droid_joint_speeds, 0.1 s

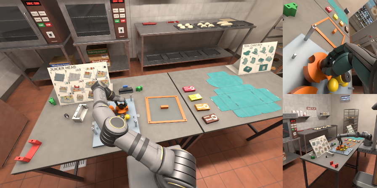R joints -61 73 -65 57 28 93 113, 503 189 95, 1 1 -100, -18 -98 -2, 24, tips 11 20 104, 18 56 105, 3 56 105. Torso joints 591. Base. Head -12 47. Camera 17 144 713, 67 -14 -73, -20 -98 0

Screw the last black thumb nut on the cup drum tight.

[0.00, 0.00, 0.00, 0.00, 0.00, 0.00, 0.00, 0.90, 0.016, 0.008, -0.006, 0.000, 0.000, 0.000, 0.000, 0.000, 0.000, 0.000, 0.000, 0.000, 0.00, 0.00, 0.00]
